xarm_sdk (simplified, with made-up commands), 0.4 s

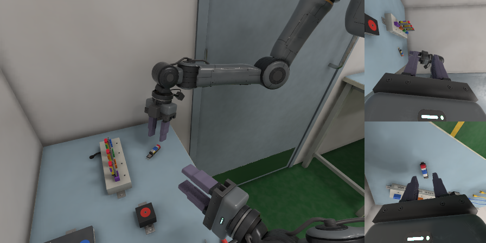R 598 -289 69, 24 17 -96, -53 85 1, 38. L 626 -10 174, 32 -95 -1, -20 -7 98, 36. Base. Camera 767 232 547, -36 -71 -61, -90 44 2
right.set_servo_cartesian([597.8, -288.6, 68.6, 179.2, 17.2, -148.1])
right.set_gripper_position(341)
left.set_servo_cartesian([626.0, -10.2, 174.3, 90.3, -12.3, 18.7])
left.set_gripper_position(328)
base.move(0.0, 0.0, 0.0)

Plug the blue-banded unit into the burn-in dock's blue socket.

right.set_servo_cartesian([598.5, -289.2, 64.6, 179.2, 17.2, -147.9])
left.set_servo_cartesian([626.7, -10.7, 174.1, 90.3, -12.0, 18.7])
base.move(0.0, -0.2, 0.0)
